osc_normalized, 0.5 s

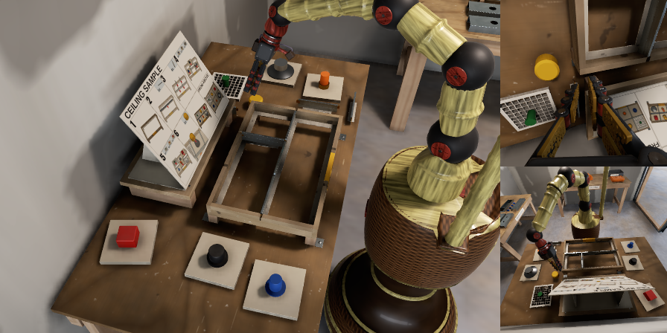R 669 -226 960, 29 28 -92, -2 96 28, 16. Base. Camera 281 985 1978, 21 -63 -75, -96 -29 -2

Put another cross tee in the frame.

[0.576, -0.128, -0.104, 0.224, 0.046, 0.010, 0.76, 0.000, 0.000, 0.000]
